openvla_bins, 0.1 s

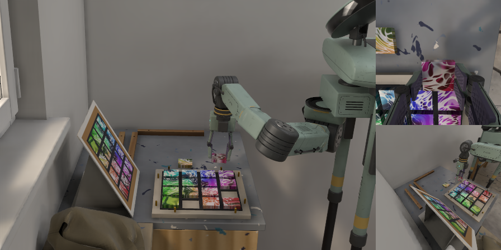R 108 98 1840, -7 92 38, 100 6 2, 49. Base. Camera 847, 3 -93 -37

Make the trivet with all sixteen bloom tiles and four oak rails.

131 136 107 128 127 129 85 128 128 128
